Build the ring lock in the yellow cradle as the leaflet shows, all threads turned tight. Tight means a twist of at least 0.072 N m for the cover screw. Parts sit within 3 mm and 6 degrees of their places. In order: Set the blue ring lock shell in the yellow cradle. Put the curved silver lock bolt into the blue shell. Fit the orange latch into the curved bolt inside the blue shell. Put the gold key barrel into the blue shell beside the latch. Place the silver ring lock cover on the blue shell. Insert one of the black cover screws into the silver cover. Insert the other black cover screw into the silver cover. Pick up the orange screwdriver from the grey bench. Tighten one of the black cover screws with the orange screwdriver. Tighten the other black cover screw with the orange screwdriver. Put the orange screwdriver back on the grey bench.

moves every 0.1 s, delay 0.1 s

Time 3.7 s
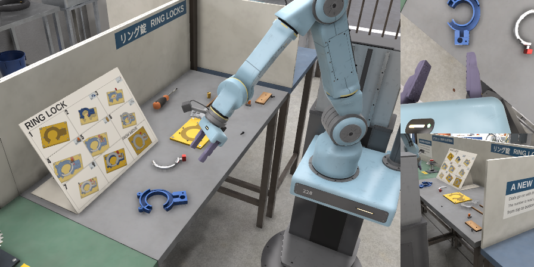C534 R492671483441578479466500594059e579573512

R492517497498507506500
R490521496498507507500
R489522495498507508500
R490524495498508508500
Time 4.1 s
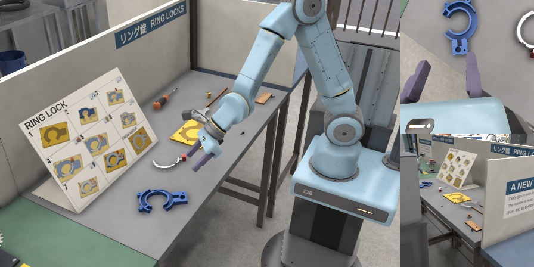C534 R489679482432571484477500597059e568578521

R491529495499507506500
R491531496499505504500
R493525497
R496516498
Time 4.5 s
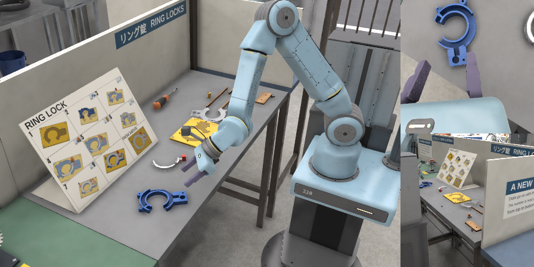C534 R485691480425566489485500599059e551588523

R498507499
R499503500
hold
hold
R495509498
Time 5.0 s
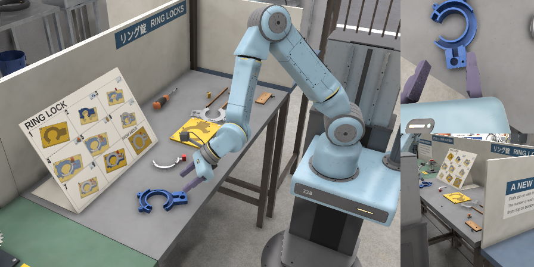C534 R484694479425565489485500599059e547592523

R489518496
R487525495e476523500
R489524494501501500500e476524499
R494520496e482519499
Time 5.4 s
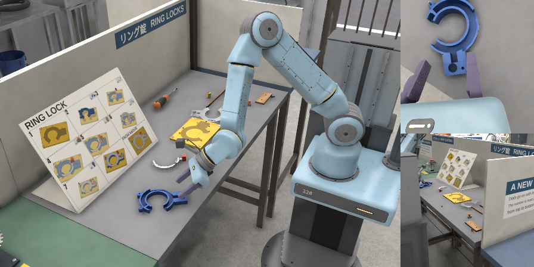C534 R480701478425565489485500599059e540598523

R498515497500500500500e488513499
hold
R500502499
hold
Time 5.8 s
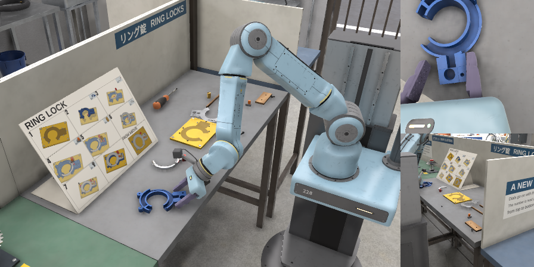C534 R479707477425566490486499599059e534604522

R500501500500500500460
R500500500500500500460
R500500500500500500460
R500500500500500500460
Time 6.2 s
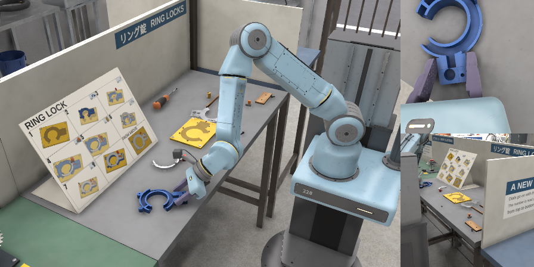C534 R479707476425566490486499599044e534605522

R500500500500500500490
R500500500500500500490
R500500500500500500490
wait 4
Re499502505
Re495508515
Re493512523
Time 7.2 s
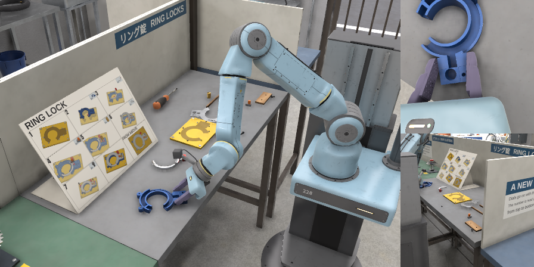C534 R479707476425566489486499599043e534605523

Re492515525
R500499500e492518525
Re492518525
Re493520525
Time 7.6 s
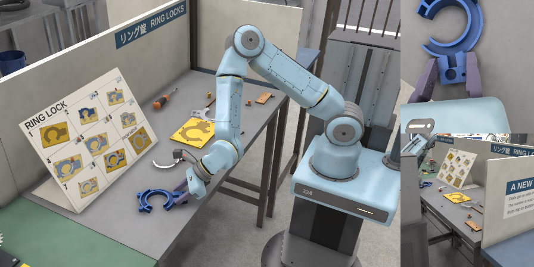C534 R479707476425566490486499599043e531611533

Re492524525
R499499501e493523524
R499493501e500506512
R500486501e508488501
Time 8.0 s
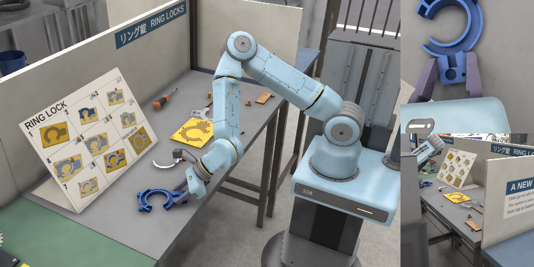C534 R479707476426566490486499599043e528621544

R503480508500498500500
R504478521500495500500
R505479536500490501500
R507483546500486501500e539488555
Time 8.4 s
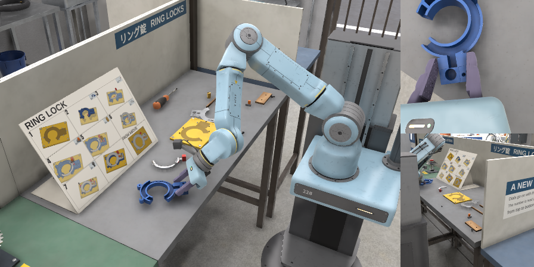C534 R479701479426566488483499599043e534614548

R508487552500484500500e544494559
R508490554500482500500
R508493555500482500500
R509496556500483500500
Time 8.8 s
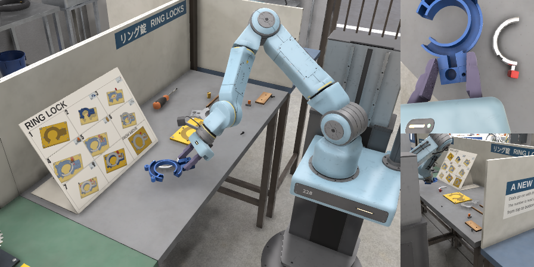C534 R483694502431566470460499591043e553609572

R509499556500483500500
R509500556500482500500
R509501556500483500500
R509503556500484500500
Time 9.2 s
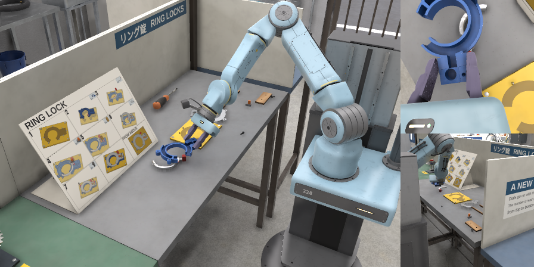C534 R487693523440566455440500580043e571608585

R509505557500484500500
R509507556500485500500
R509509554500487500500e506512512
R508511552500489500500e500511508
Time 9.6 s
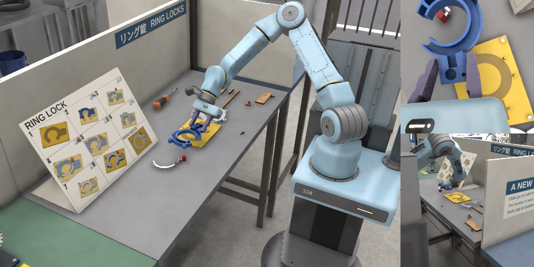C534 R491694550454566440420500560043e579611592

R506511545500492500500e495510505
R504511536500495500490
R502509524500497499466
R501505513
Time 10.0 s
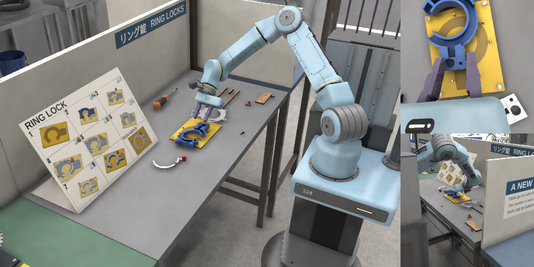C534 R495699569462566435413500549032e579616595

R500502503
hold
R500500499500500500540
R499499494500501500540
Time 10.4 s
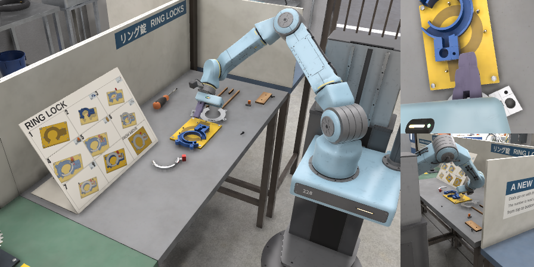C534 R495700572464566434413500548000e579617596

R498498489500502500540
R498498487500503500540
R498499488500503500537
R498499489500502500500
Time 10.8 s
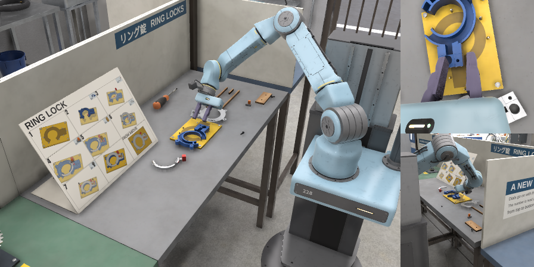C534 R494699569462566435414500551036e578616595

R498499492
R499499495499501500500
R499499497
hold
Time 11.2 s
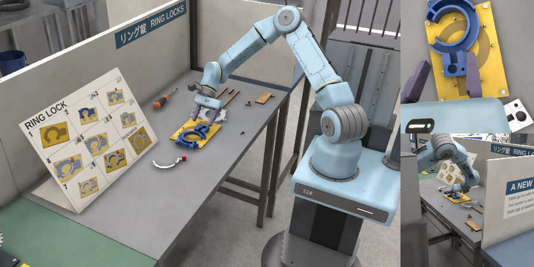C534 R494699565461566436415500552059e578614594

R500500499
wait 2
R500501500
R500508498
R500515495501501499500
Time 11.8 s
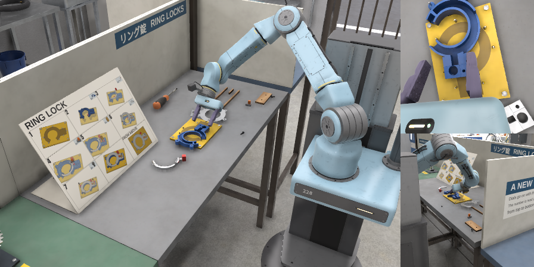C534 R494699565460565436415501553059e578614594

R500516495
R501513497500500500500
hold
R501502501
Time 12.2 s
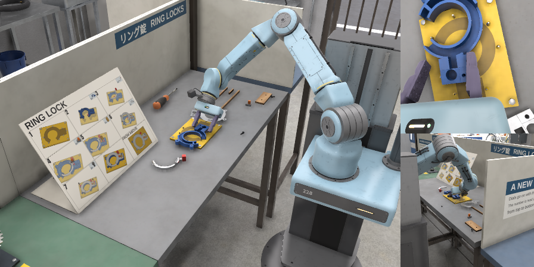C534 R494705563460566436415501553059e576618595

R500500500
R500500500500500500460
R500500500500500500460
R500500500500500500460
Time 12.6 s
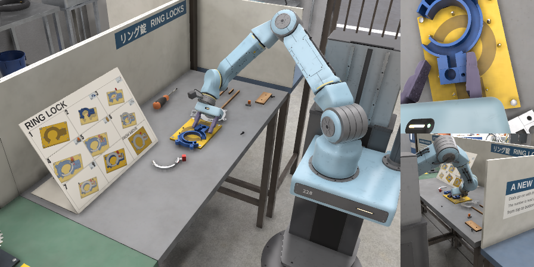C534 R494706563460566436415501553058e576618595

R500500500500500500460
R500500500500500500490
R500500500500500500490
R500500500500500500490
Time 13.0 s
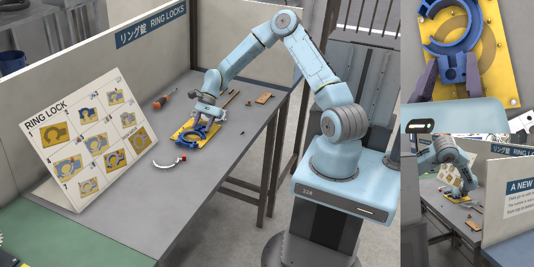C534 R494706563460566436415501553043e576618595

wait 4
R500492501
R500485503
R502485513500498500500e507495500
R504492524500495500500
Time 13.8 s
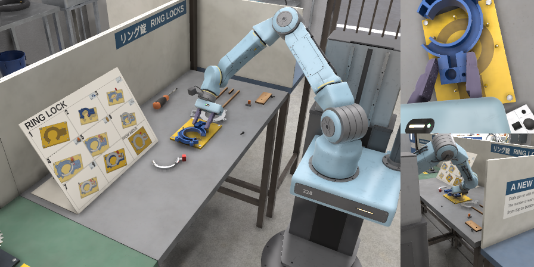C534 R494702564461566436415501553043e577616594

R504498524500496501500
R502503515500498501500
R501504508500499500500
R500502504
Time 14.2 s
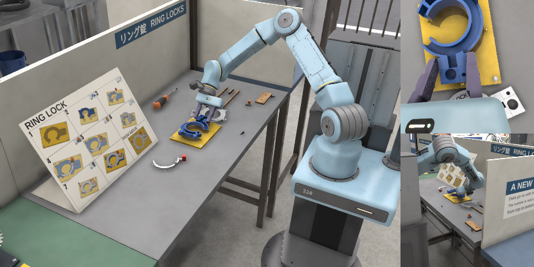C534 R495701572463566434413500549043e579617596

R500500501
hold
hold
R500504500
R500508500499500501500
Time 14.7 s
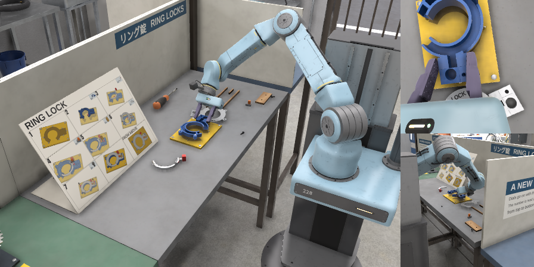C534 R495702573464566434413500548043e578618596

R500510500
R500509500
hold
R500501500
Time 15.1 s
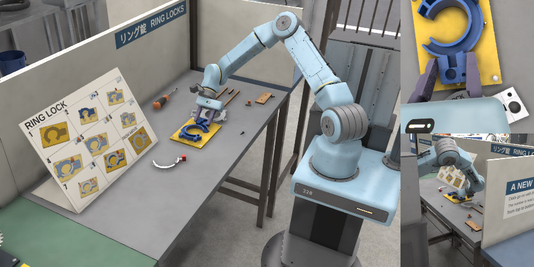C534 R495706573463565434413500548043e578621598

hold
hold
R500501500501500500510
R500501500501500500506
hold
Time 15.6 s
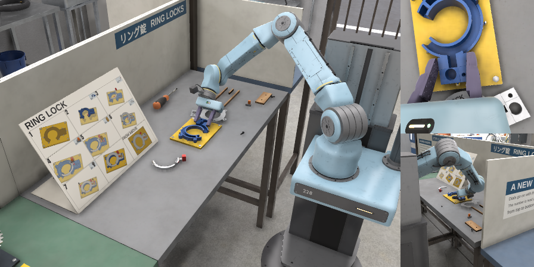C534 R495706573463565434413500549043e578621598

hold
R500496500
R499489501
R498483496500502500500
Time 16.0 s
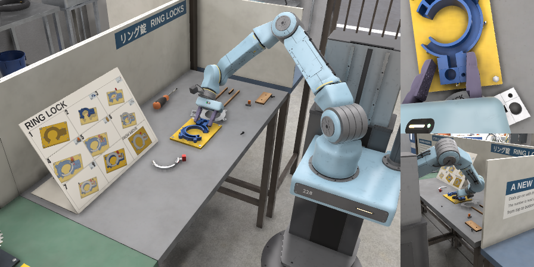C534 R495706573464566434413500549050e578621598

R497479487500506500500
R496478476500513500500e506470481
R495480466500521500500
R496487469500520500500e507474482
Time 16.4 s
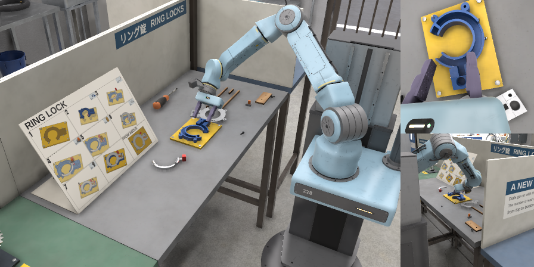C534 R494697568457566438418500557050e580612592

R499495485e500484486
Re493489487
R500500500e491490486
R500500500500500500500e490490485
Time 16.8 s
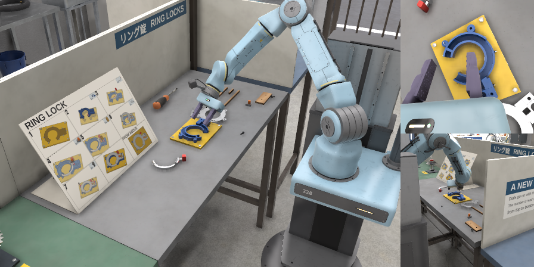C534 R493694560447566447429500571050e580603585

Re489491485
Re488491484
Re488492483
R500500499e488492483
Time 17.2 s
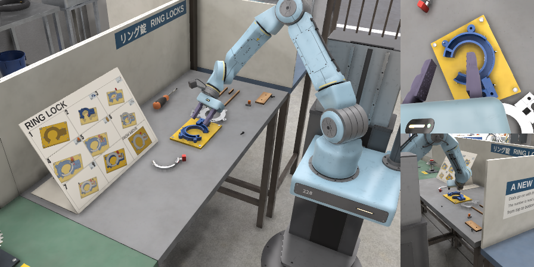C534 R493693560447566447430500571050e575599579

Re487493483
Re486494483
R500501500e486495482
Re486496482
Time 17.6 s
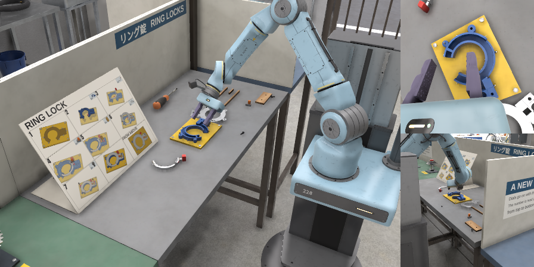C534 R493693560447566447429500571050e570596571

Re486497483
Re486497483
Re486498482
Re486499482
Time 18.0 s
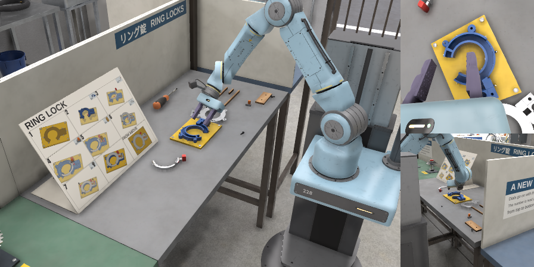C534 R493693560447566447429500571050e564594564

Re486500482
Re486501483
Re486501483
R500501500e485502482
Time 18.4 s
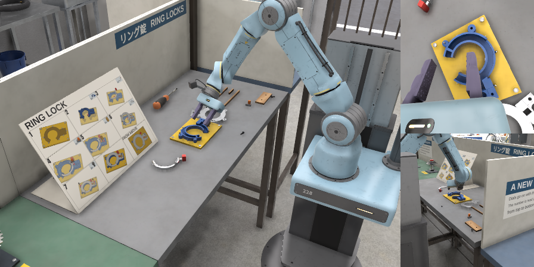C534 R493693560447566447429500571050e558594556

R500501500499500500500e485503482
R500501500e485504483
Re485504482
Re485505481
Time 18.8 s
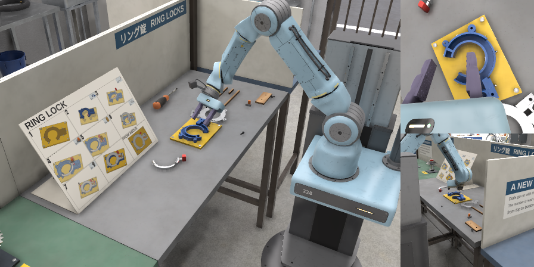C534 R493693560447566447429500571050e551595548

Re485506482
R500501500e485507482
R498500491500505500476e489502475
R496497474500516499500
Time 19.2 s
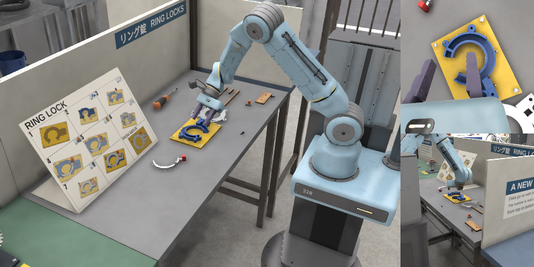C534 R493693560447566447429500571050e545597540

R495495462500525499500
R495496459500527499500
R496500460500526499500
R496502459500524500500
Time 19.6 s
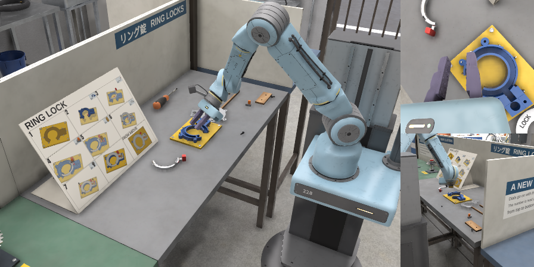C534 R491692546434566465454501589026e547592521

R497504460500522500500
R498506465500518499500
R498506471500513499500
R498506479500507500500
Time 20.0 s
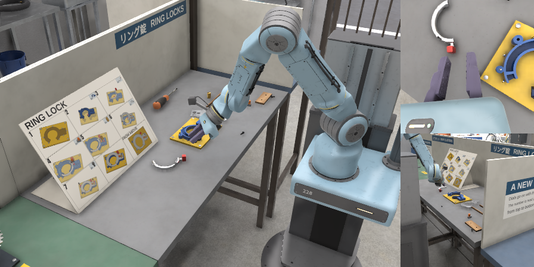C534 R490693529426567488485501599026e551590500

R499505487
R499503494500501500500
R499501498
R500500499
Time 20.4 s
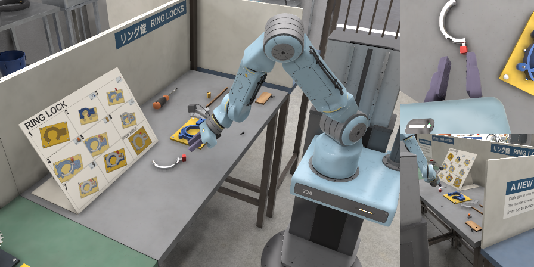C534 R489695523426567493492501600026e551591492

hold
hold
R499501500
R493507500501501500500
R488513499
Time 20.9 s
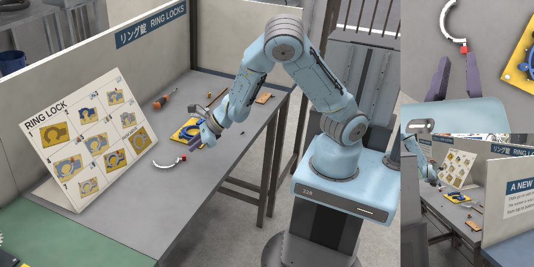C534 R489696523426567493492501600026e551592492

R486517498
R489518499500501500500
R493517498
R498512497
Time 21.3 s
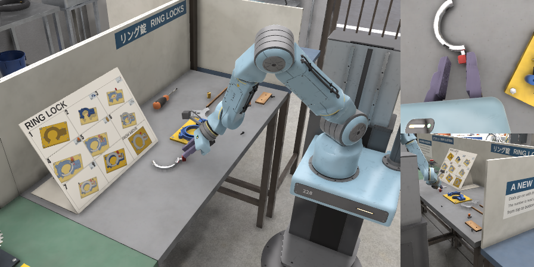C534 R484702522426567495493500600026e544599488

R500506499
hold
hold
R501500500500500500474
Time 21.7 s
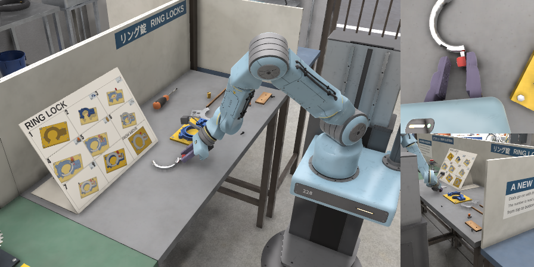C534 R483706522426567495493500600026e542602487

hold
hold
hold
hold
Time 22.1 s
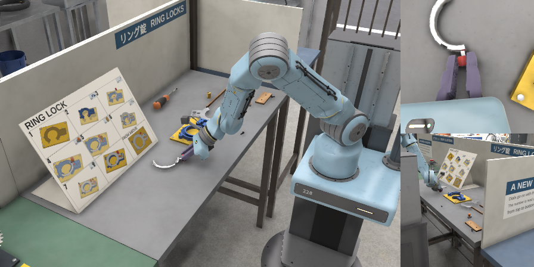C534 R483706522426567495493500600013e542602487

hold
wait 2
R500492500
R500484501500499500500
R500479508500492500500
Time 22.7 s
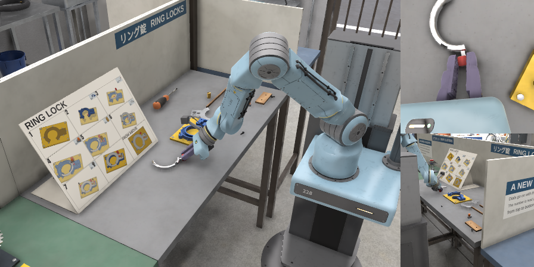C534 R483705522426567495493500600013e543601487

R500479516500485500500
R500482521500479501500
R501487522500474501500
R502491523499472500500
